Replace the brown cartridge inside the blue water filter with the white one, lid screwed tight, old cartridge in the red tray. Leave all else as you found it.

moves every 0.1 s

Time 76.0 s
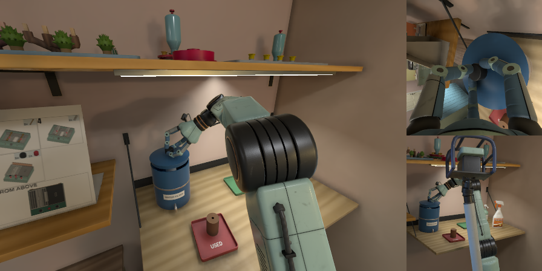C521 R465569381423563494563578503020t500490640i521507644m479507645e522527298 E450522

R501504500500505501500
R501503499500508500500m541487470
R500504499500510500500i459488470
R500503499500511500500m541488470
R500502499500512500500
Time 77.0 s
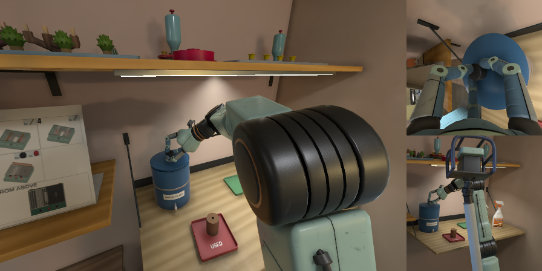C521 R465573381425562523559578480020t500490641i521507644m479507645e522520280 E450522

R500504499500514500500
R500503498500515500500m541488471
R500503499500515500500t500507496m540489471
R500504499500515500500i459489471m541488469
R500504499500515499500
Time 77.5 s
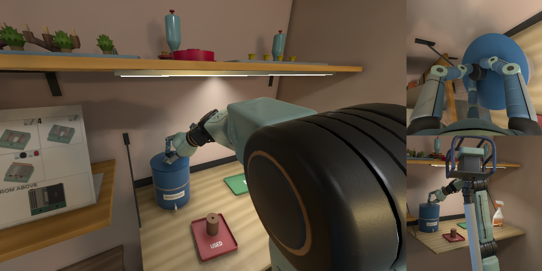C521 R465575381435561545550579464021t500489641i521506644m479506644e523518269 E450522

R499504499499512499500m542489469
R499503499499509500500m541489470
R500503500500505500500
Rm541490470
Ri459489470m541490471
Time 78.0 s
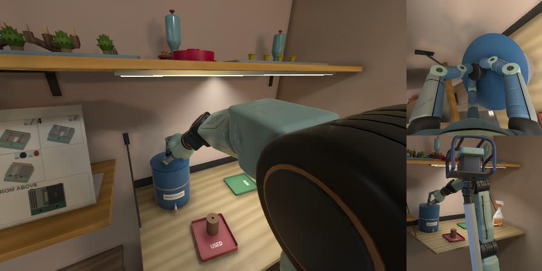C521 R465575381442561554544579458021t500488641i521506644m479506644e525518265 E450522

Ri459490470
hold
Rt500507497
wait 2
R500502500t500504499i476492488m524492488
R500500500t500500499i499500500m501500500
R499499501499499499500t500498500i502501500m498501500
R499499501499498499500t500496500i503502500m497502500
R497498502499495499500t500485503i508507500m492507500
R496496503499492498500t500471505i520516501m479516501
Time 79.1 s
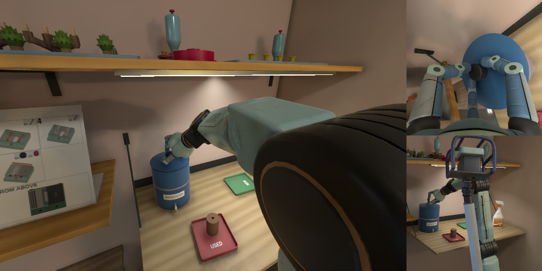C521 R464574381441563551547578458032t500482642i526509645m475509645e524518267 E450522

R495494504499490498500t500462505i527520501m473520501
R495492504499488498500t500464503i528520501m472520501
R495493504500488498500t500475501i525518499m476518499
R494494503501488498500i517513498m481515498
R493492499508483495500t500494499i509507498m487512497
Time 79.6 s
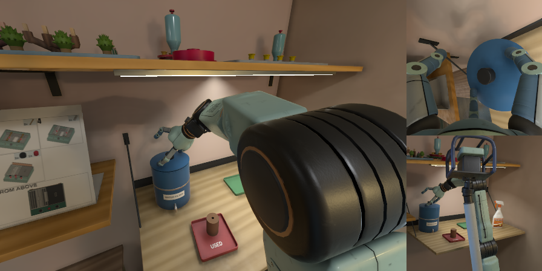C521 R461570383434565537558576469121t500435647i562536646m439534647e522519275 E450522

R492490494516476491500i498499500
R491488487525468488500i495497501
R491488482530463487500i495496501m499504499
R494492480531463487500i497498501m501504499
R499495482527468489500m503503500
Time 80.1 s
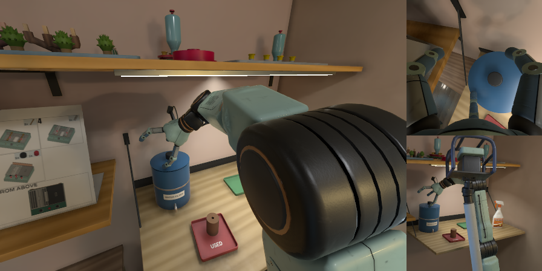C521 R457564375429565527570559540124t500432646i560534646m434536645e522519274 E450522

R513498490518479494500m504504500
R526499501508490498500m503503500
R530499512503497499500m503502500
R526500522m503498501
R519500529m502496501
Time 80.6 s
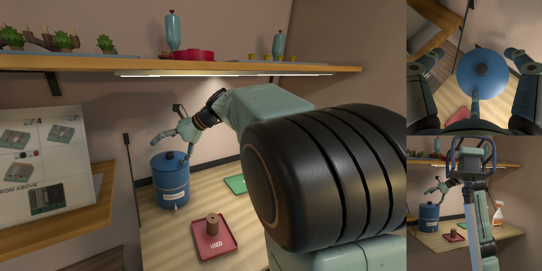C521 R469563378428565524563547562121t500433646i559534647m440538646e523519276 E450522

R511500532m502496501
R503500534
R495500534m501498500
R486501531m500499500
R480501526
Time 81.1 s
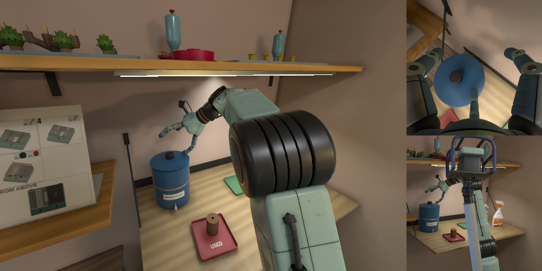C521 R468563395428566523563547562119t500433646i559534647m442534646e522525294 E450522

R485504514
R494507503
hold
R500502499
hold
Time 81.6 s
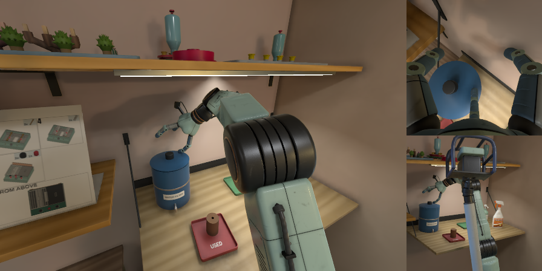C521 R465565398428566524563547562117t500433646i558534647m444533647e521527297 E450522

Rm497501500
Rm496501500
R504502496m495501500
R509503492
R514502484m493502499
R515502477499499500500m490503498
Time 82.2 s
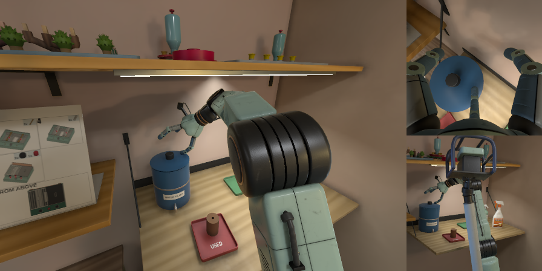C521 R469565394428565524563547562115t500433646i558534647m448532648e522525293 E450522

R511502468m489503498
R505502462m488504497
R493502460499499500500m486504497
R481503464
R471503472m488504498
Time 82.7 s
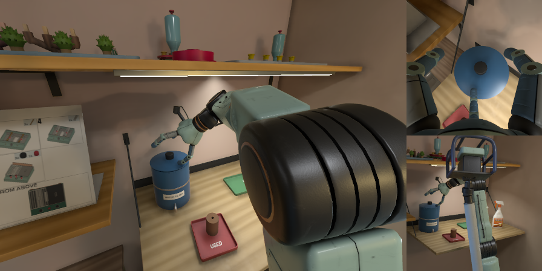C521 R468565377428566523562547563117t500433646i558534647m443532646e522519276 E450522

R464504481500499501500
R460504492500498501500m490507498
R459504502
R462504514500499501500m489508498
R467503523m489508498
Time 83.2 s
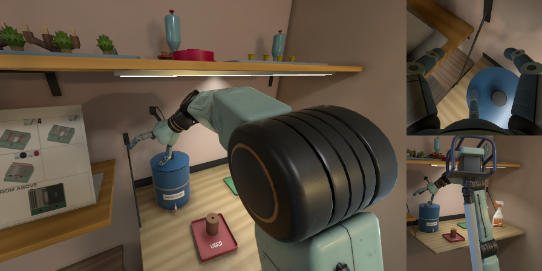C521 R447565375428566521561546564118t500433646i558534647m442532646e521520278 E450522

R476504533500499501500m489508498
R486504538
R498504540500499502500
R508505538
R519505535501499502500m491507498
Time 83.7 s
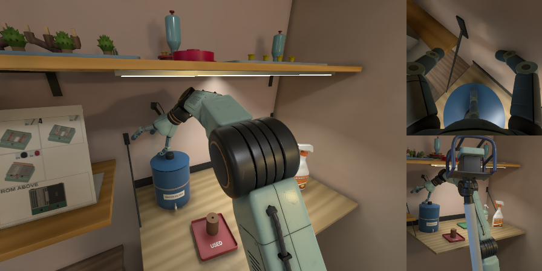C521 R444564394427566519560547565107t500433646i544521648m440533647e516528298 E450522

R528506532i512511498m492507498
R536506523i522518497
R540506514499500500500i529522495m491507498
R539505500498499500500i531525493m490507497
R536505488499499500500i529523492
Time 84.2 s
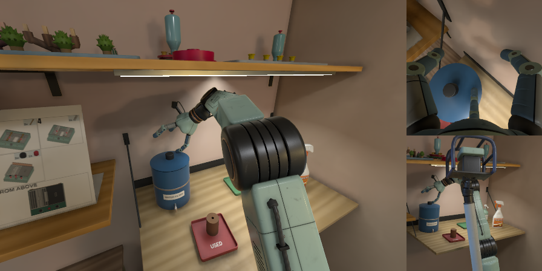C521 R464565398427565519559547566118t500432646i559535646m443532647e521529301 E450522

R528505476499499500500i522517492m489508497
R520504467499499500500i503501499m488509496
R510504461500499500500i490492504m486508496
R498504459500499500500i487489505
R485504462499498500500m485506496
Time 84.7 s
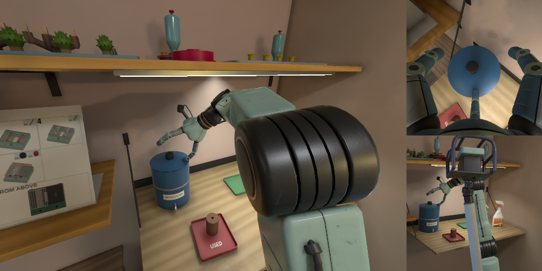C521 R470565379427566518558546567122t500432646i562536646m443536646e522521283 E450522

R475505468i495496502m485504497
R466506477
R461506487500499502500
R459505499m490508498
R460505510500499502500
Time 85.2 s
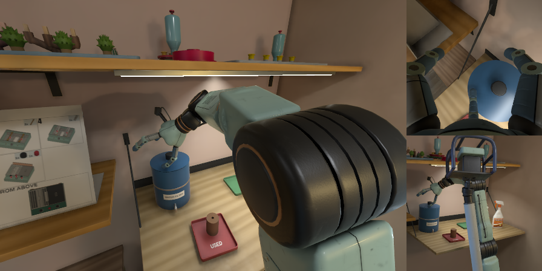C521 R451565371427566516557546568119t500433646i559534647m440531646e522520277 E450522

R465505521500499501500m490510498
R472505529500499501500m490510497
R482505536500498502500m490511497
R492505540m490510497
R504505541m490510497
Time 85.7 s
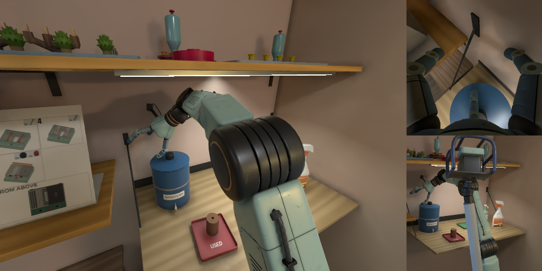C521 R442565388427566514555547569117t500433646i556531647m441534647e516527295 E450522

R515505537501499502500
R525505533i507507499m490509497
R533506528500500501500i517515497
R538506518i525520495
R540506507499500500500i530524494m488506496
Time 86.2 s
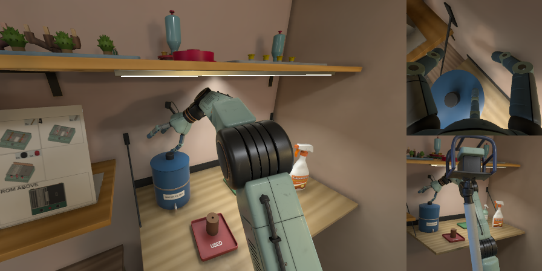C521 R457565399425565514554546571108t500432646i546523649m443535647e519531305 E450522

R538506493498499500500i530524492
R533505481i524520492
R523504470499499500500i512510495m486507496
R514504462i494495502
R502504460500499500500i488490505m485507496
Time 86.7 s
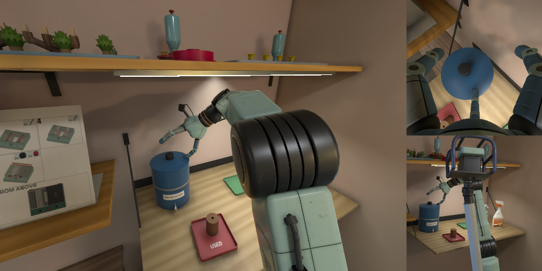C521 R471565385425565513553546571126t500432646i568541643m443536646e522524292 E450522

R491505461i488491504
R479505466499499501500i493495502m486504497
R469506472499498501500i497498501
R462506483m489505498
R459506493
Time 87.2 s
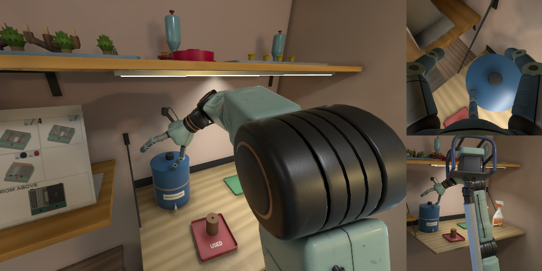C521 R460565370426566511552546572120t500433646i559534646m439531645e522520278 E450522

R459505505500499502500
R462504516500498502500m490510498
R468505526m491510498
R477505533m491510498
R488505539500499502500m491511497
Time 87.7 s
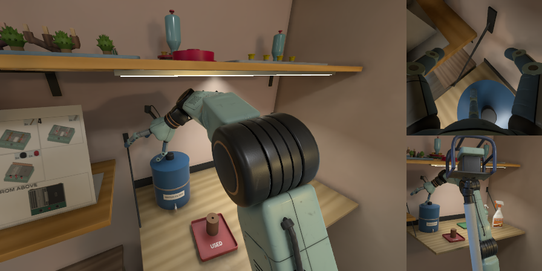C521 R441565381426566509551547572119t500433646i559534646m441533647e517525291 E450522

R498505541m491510497
R510505539501499502500m491510497
R520505535
R530505530500500501500i511511498
R537506524499500501500i521517497m490507498
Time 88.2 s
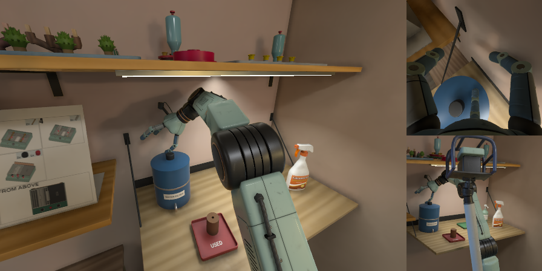C521 R449565396425565509549546574103t500433646i540516648m443536647e517533307 E450522

R540506511i528522496
R539506499498499500500i530524494m488505497
R534505485i525522492m486506497
R528505475i517517492
R518504465499499500500i500502499m484507496
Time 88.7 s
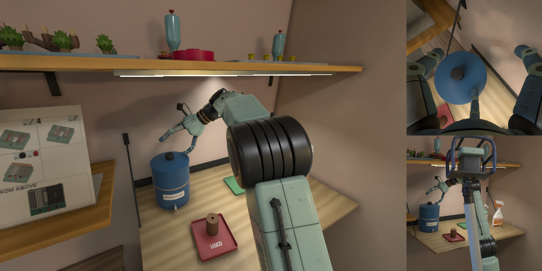C521 R469566390425565508548547574128t500433646i572544641m445534647e522528301 E450522

R508504460i490493504
R495505460i488490505m483506496
R484505462499499501500i491493503
R473505467m481501496
R465506475498499501500m480498496
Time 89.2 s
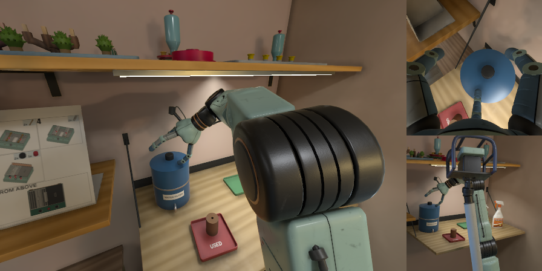C521 R465565373425566507548545576121t500432646i559535646m446543646e522521282 E450522

R466507486498499502500m480496497
R471508495m482494498
R480509499m485493498
Rm489494499
Rm490495499
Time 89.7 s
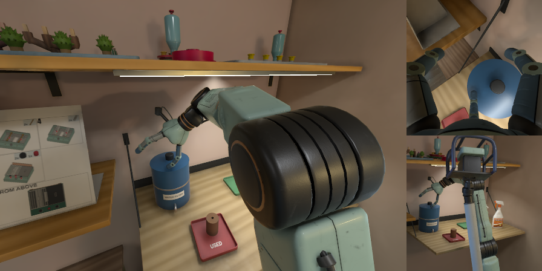C521 R455565369427568506548544576123t500433646i559534646m436536644e521521281 E450522

Rm492497500
Rm493499500
R496506500m494500500
Rm494501500
Rm495503500
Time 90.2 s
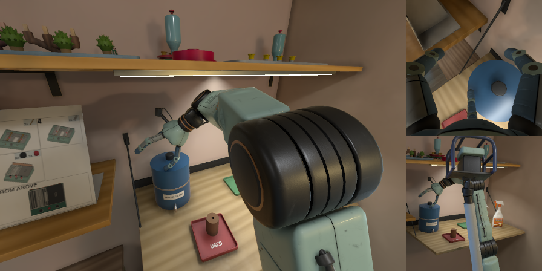C521 R455566369426567505547546575121t500432646i559534646m435527646e521521281 E450522

R498505501498501503500m496505500
R499505508491508503500m497506500
R501507515481517504500m497507500
R505511521471526505500m498507500
R509515524465531505500m499507500
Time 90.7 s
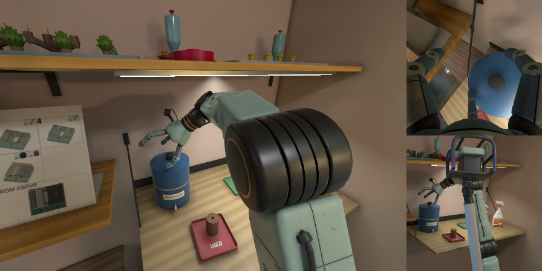C521 R457568376425566505562567540121t500433646i559534646m436529647e520523286 E450522

R510516521467530505500m499508500
R509515514475523504500m501508500
R505515507485515502500m502508500
R501515503494509501500m503508499
R499514502499509501500m505511499
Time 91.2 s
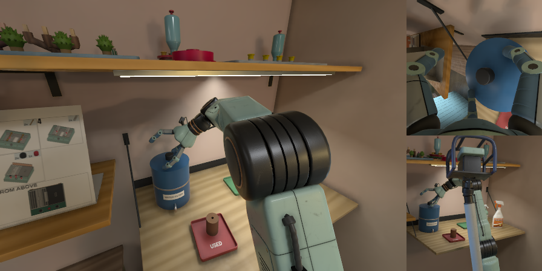C521 R461573381425566506566575494119t500433646i560528646m436528646e520525292 E450522

R498513502500512501500i500504501m506512500
R498512503501513501500m508514501
R498511503502513500500i500510500m509515501
R498511503502509500500i500512500m510516501
R498511502502505500500i501514499m510517501
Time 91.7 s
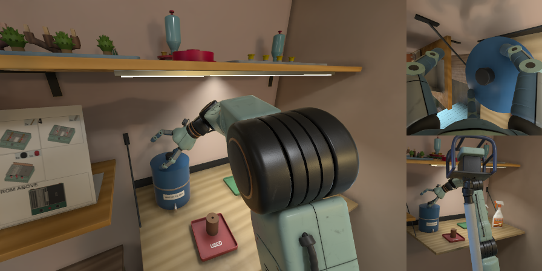C521 R461573382426565517563576483117t500433646i559523647m437527645e521522286 E450522

Ri501516499m510518501
Ri501517499m509520501
Ri501519498m509521500
Ri501520498m509522499
Ri501521498m509523499
Ri501521498m509524499
R500512503i501522497
R500512503501507499500i501523497m510525498
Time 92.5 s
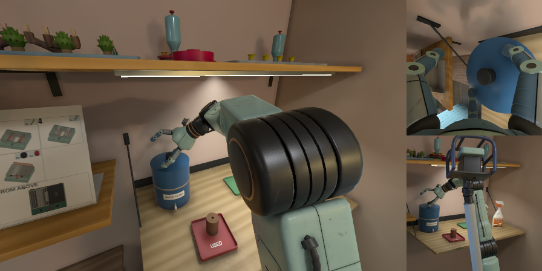C521 R461573382426565519562576482117t500433646i560526647m439528647e521522285 E450522

R501513504501512499500i501523497m509523498
R500514504502514499500i501524496m510523498
R499514504502514499500i500524496m511523498
R499515503502510499500i500525496m512524498
Ri499525496
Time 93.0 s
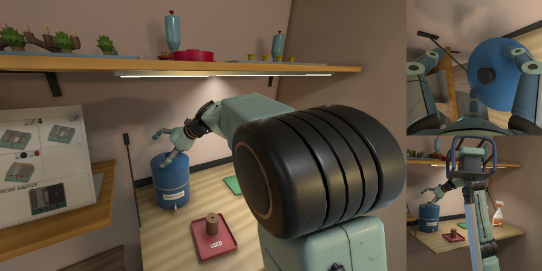C521 R461572382431565532558576471119t500433646i560531646m440532646e521520278 E450522

Ri499525496m511523498
Ri498525495
Ri498525495m512523498
Ri498526495
Ri497526496m512524499
hold
R499516504
